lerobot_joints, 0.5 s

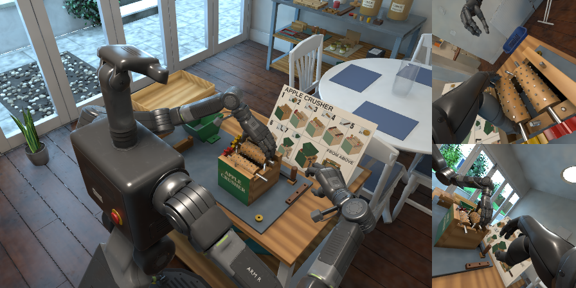R joints 9 59 5 101 124 -60 -61, 443 -303 239, 32 56 -77, 39 66 64, 35, tips 15 22 125, 24 72 125, 6 72 125, -10 40 67, -21 39 60. L joints 58 14 -48 90 66 -80 -39, 497 -27 170, 22 -1 -98, 0 100 -1, 96, tips 18 16 121, 20 -112 120, 4 -111 124, -13 -108 121, -29 -105 102. Torso joints 323. Base. Camera -295 -637 1035, 53 55 -65, 72 -69 0
{"right_j1.pos": 9.4, "right_j2.pos": 59.0, "right_j3.pos": 4.5, "right_j4.pos": 100.8, "right_j5.pos": 124.1, "right_j6.pos": -60.1, "right_j7.pos": -60.8, "right_grip.pos": 37, "right_thumb_x.pos": 15.1, "right_thumb_y.pos": 21.7, "right_thumb_z.pos": 124.5, "right_index_x.pos": 23.9, "right_index_y.pos": 72.3, "right_index_z.pos": 125.4, "right_middle_x.pos": 6.0, "right_middle_y.pos": 71.8, "right_middle_z.pos": 125.3, "right_ring_x.pos": -10.0, "right_ring_y.pos": 40.0, "right_ring_z.pos": 66.6, "right_little_x.pos": -20.9, "right_little_y.pos": 39.1, "right_little_z.pos": 60.0, "left_j1.pos": 57.6, "left_j2.pos": 14.5, "left_j3.pos": -47.5, "left_j4.pos": 89.6, "left_j5.pos": 65.9, "left_j6.pos": -80.1, "left_j7.pos": -38.9, "left_grip.pos": 100, "left_thumb_x.pos": 17.5, "left_thumb_y.pos": 15.7, "left_thumb_z.pos": 121.2, "left_index_x.pos": 20.2, "left_index_y.pos": -111.8, "left_index_z.pos": 119.7, "left_middle_x.pos": 3.7, "left_middle_y.pos": -110.7, "left_middle_z.pos": 124.1, "left_ring_x.pos": -12.9, "left_ring_y.pos": -107.5, "left_ring_z.pos": 121.0, "left_little_x.pos": -28.5, "left_little_y.pos": -104.6, "left_little_z.pos": 102.1, "t1.pos": 323.0, "forward.pos": 0.0, "left.pos": 0.0, "turn_left.pos": 0.0}

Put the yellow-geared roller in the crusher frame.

{"right_j1.pos": 9.4, "right_j2.pos": 59.0, "right_j3.pos": 4.5, "right_j4.pos": 100.8, "right_j5.pos": 124.1, "right_j6.pos": -60.1, "right_j7.pos": -60.8, "right_grip.pos": 37, "right_thumb_x.pos": 15.2, "right_thumb_y.pos": 21.5, "right_thumb_z.pos": 124.6, "right_index_x.pos": 23.8, "right_index_y.pos": 72.6, "right_index_z.pos": 125.4, "right_middle_x.pos": 5.9, "right_middle_y.pos": 72.0, "right_middle_z.pos": 125.4, "right_ring_x.pos": -10.1, "right_ring_y.pos": 40.4, "right_ring_z.pos": 66.3, "right_little_x.pos": -20.6, "right_little_y.pos": 39.1, "right_little_z.pos": 60.1, "left_j1.pos": 56.2, "left_j2.pos": 14.9, "left_j3.pos": -48.1, "left_j4.pos": 90.8, "left_j5.pos": 64.7, "left_j6.pos": -79.1, "left_j7.pos": -38.7, "left_grip.pos": 100, "left_thumb_x.pos": 14.5, "left_thumb_y.pos": -0.3, "left_thumb_z.pos": 123.2, "left_index_x.pos": 20.8, "left_index_y.pos": -92.5, "left_index_z.pos": 125.2, "left_middle_x.pos": 3.6, "left_middle_y.pos": -94.5, "left_middle_z.pos": 126.0, "left_ring_x.pos": -12.9, "left_ring_y.pos": -107.3, "left_ring_z.pos": 121.1, "left_little_x.pos": -28.5, "left_little_y.pos": -104.8, "left_little_z.pos": 102.4, "t1.pos": 323.1, "forward.pos": -0.2, "left.pos": 0.0, "turn_left.pos": 0.0}
